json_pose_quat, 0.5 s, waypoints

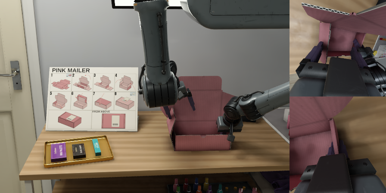R 450 -111 23, 56 -2 -83, -3 -100 0, 14. L 441 82 148, 25 -35 -90, -2 -93 35, 92. Base. Camera -871 299 655, 95 -5 -32, -5 -100 0
{"right": {"position": [0.450, -0.111, 0.023], "rotation": [0.005, 0.956, -0.013, 0.292], "gripper": 0.014}, "left": {"position": [0.441, 0.082, 0.148], "rotation": [0.180, 0.976, 0.011, 0.124], "gripper": 0.092}, "base": [0.000, 0.000, 0.000]}

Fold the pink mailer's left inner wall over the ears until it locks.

{"right": {"position": [0.450, -0.110, 0.018], "rotation": [0.007, 0.954, -0.020, 0.300], "gripper": 0.011}, "left": {"position": [0.442, 0.131, 0.174], "rotation": [0.203, 0.971, 0.013, 0.124], "gripper": 0.060}}
